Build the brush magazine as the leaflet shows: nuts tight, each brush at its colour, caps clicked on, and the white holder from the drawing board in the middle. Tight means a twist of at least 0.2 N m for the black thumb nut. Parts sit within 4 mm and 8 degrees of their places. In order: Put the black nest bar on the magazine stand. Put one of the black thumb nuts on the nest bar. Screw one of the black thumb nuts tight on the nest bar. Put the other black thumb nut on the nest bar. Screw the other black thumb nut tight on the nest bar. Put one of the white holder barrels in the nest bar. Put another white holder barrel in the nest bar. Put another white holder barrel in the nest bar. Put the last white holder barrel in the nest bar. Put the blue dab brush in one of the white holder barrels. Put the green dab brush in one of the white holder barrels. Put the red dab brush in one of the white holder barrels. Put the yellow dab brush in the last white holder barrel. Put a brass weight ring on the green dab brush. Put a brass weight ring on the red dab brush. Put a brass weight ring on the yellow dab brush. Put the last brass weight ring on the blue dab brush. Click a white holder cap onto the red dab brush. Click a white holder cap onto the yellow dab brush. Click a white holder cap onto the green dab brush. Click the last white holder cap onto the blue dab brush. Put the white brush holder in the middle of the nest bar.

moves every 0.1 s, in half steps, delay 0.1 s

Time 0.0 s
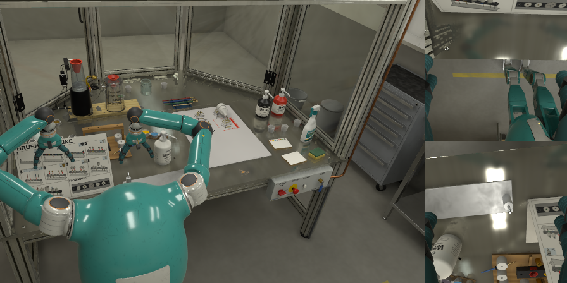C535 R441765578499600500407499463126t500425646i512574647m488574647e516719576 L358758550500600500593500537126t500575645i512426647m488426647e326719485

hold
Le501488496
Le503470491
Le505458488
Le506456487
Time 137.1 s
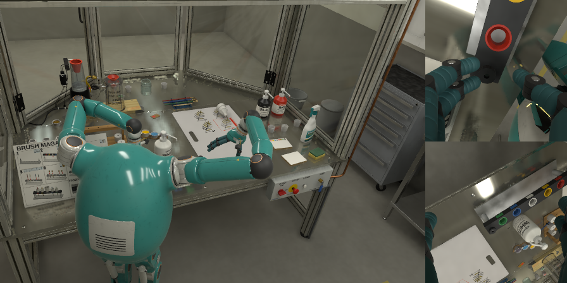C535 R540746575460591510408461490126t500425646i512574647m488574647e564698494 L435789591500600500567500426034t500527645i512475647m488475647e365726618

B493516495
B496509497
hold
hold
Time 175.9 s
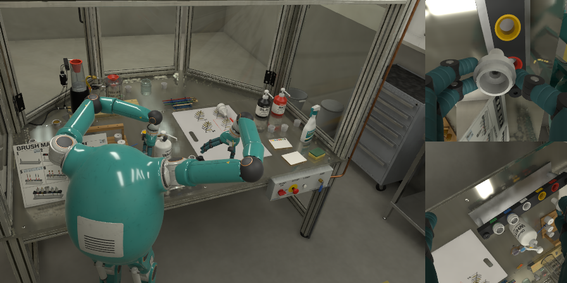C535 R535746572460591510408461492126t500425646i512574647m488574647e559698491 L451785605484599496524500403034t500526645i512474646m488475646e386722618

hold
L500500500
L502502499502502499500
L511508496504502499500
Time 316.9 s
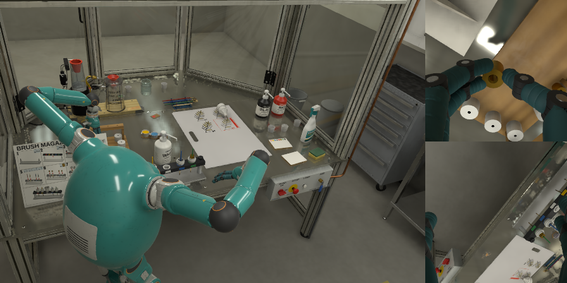C535 R548746516469591527414461533126t500425646i512574647m488574647e534698433 L378789640494599492419500559012t500515645i512489646m488482647e327708602

L595468508500514500500t500492497m500511496
L592470492500514500500t500493497i500500499m500510496
L590474471499516498500t500494498i500499500m500509497e542506547
L585478450501518497500t500495498e542502539
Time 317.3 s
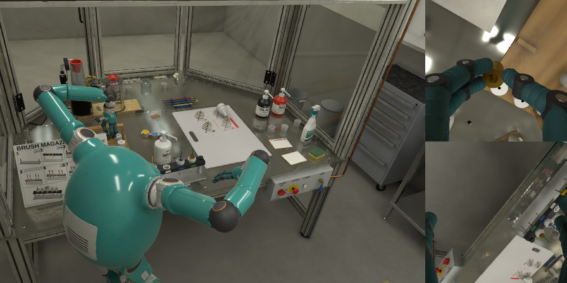C535 R548746516469591527414461533126t500425646i512574647m488574647e534698433 L398782640494599491426501568012t500515645i512488646m488482647e337712614

L581480437502520499500t500494498m500512496e541502537
L578482429500520500500i500501500e551502541
L579480431501518497500e559498540
L581482430501518497500m500511496e568500543
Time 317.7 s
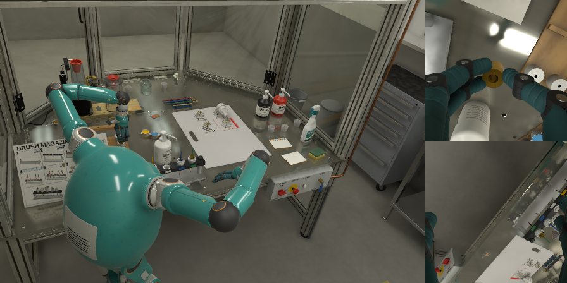C535 R548746516469591527414461533126t500425646i512574647m488574647e534698433 L416777627493600494437500578013t500515645i512488646m488483647e348712623

L581482430500520500500m500509496e582500545
L581480430500520500500e595496541
L579482431500518500500t500494498i500499500m500509497e599494535
L570484438499516498500m500510497
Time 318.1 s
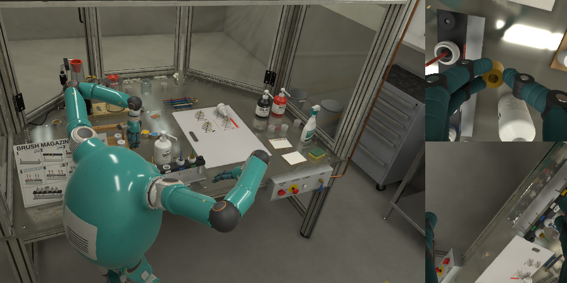C535 R548746516469591527414461533126t500425646i512574647m488574647e534698433 L434773611493600496449500586013t500515645i512488646m488483646e369711632

L559486448499514498500t500494497m500511496
L543490463500510500500i500501500
L526494477500506500500
L512498490t500492497i500502500m500512496
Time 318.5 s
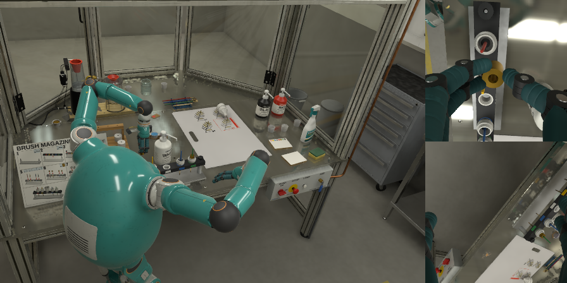C535 R549746516469591527414461533126t500425646i512574647m488574647e534698433 L445771602492600497457499590013t500515645i512487646m488483646e381710634

L502498499499502498500t500490496i500503499m500514495
Lt500489496
L500500500
L499502498t500490496
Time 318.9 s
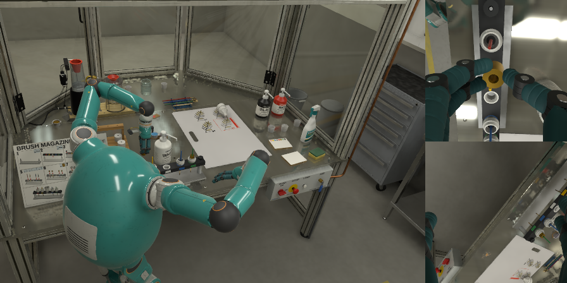C535 R548746516469591527414461533126t500425646i512574647m488574647e534698433 L446770600493600497458500591012t500515645i512488646m488483646e383710634

L491504492499500498500
L483508486498500494500t500491497i500502500m500512496
L477516482498500492500
L477522482498500494500
